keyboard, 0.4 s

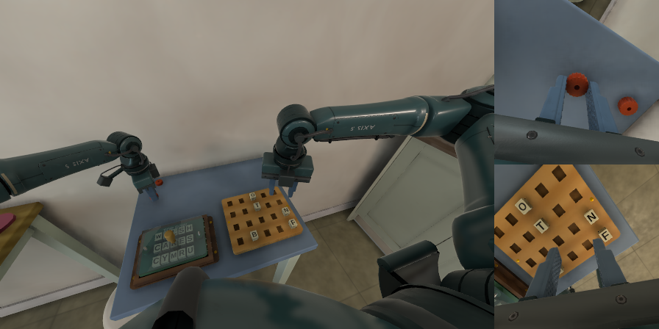R 94 353 296, 2 100 8, 99 -1 -15, 40. L -328 456 367, -1 100 0, -57 -1 82, 25. Base. Camera 495, 0 65 76, 100 0 0

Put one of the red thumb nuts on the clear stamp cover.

L> d8 r53 s26 q39 x25
